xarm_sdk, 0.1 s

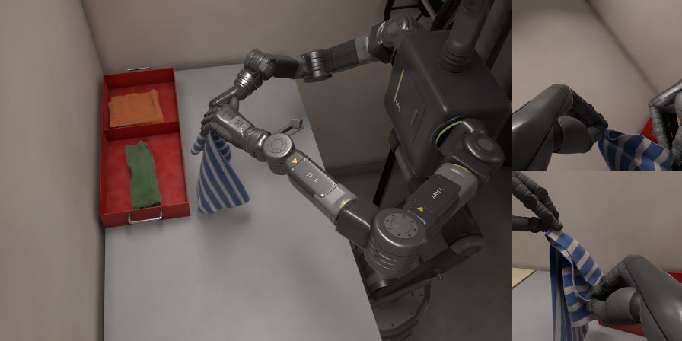R 535 -68 258, 13 76 -64, 97 3 24, 0, tips 16 43 124, 22 51 126, 4 47 125, -13 47 122, -28 49 110. L 560 -1 364, 47 -52 -71, -47 53 -70, 0, tips 15 -50 122, 23 -56 127, 3 -52 127, -13 -47 121, -28 -49 109. Base. Camera 585 825 1234, -9 -61 -79, -99 15 0
right.set_servo_cartesian([535.3, -67.7, 258.0, 159.3, -47.1, 107.4])
right.set_gripper_position(0)
right.move_thumb(15.5, 42.8, 124.3)
right.move_index(21.8, 51.0, 125.9)
right.move_middle(3.7, 46.5, 125.3)
right.move_ring(-12.6, 47.1, 121.9)
right.move_little(-28.0, 48.8, 109.5)
left.set_servo_cartesian([559.8, -1.3, 364.0, -135.6, 0.3, -138.2])
left.set_gripper_position(0)
left.move_thumb(15.1, -49.8, 122.0)
left.move_index(22.9, -56.0, 127.3)
left.move_middle(3.5, -52.0, 127.1)
left.move_ring(-12.5, -47.3, 121.4)
left.move_little(-27.8, -48.7, 109.2)
base.move(0.0, 0.0, 0.0)

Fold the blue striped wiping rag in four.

right.set_servo_cartesian([550.1, -54.7, 267.9, 157.2, -39.3, 106.0])
right.move_thumb(21.5, 82.6, 99.5)
right.move_index(18.2, 26.6, 113.5)
right.move_middle(5.8, 35.5, 118.9)
right.move_little(-27.9, 49.3, 109.1)
left.set_servo_cartesian([571.0, 25.9, 361.7, -132.9, 0.4, -135.1])
left.move_thumb(20.5, -83.0, 100.3)
left.move_index(18.1, -26.0, 112.8)
left.move_middle(5.0, -37.7, 118.3)
left.move_little(-27.7, -48.7, 109.3)
base.move(-0.1, 0.1, 0.0)
